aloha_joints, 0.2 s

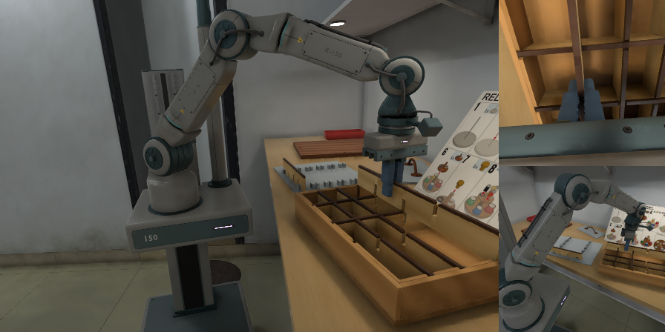R joints -50 36 3 78 0 66 51, 419 465 90, -2 1 -100, 2 -100 -1, 5. Torso joints 408. Base. Camera 900 85 313, -95 17 -27, 20 98 -6
[-0.876, 0.632, 0.047, 1.364, -0.006, 1.156, 0.894, 0.05, 0.408, 0.000, 0.000, 0.000]

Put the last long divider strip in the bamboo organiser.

[-0.888, 0.638, 0.040, 1.395, -0.022, 1.105, 0.906, 0.00, 0.408, 0.000, 0.000, 0.000]
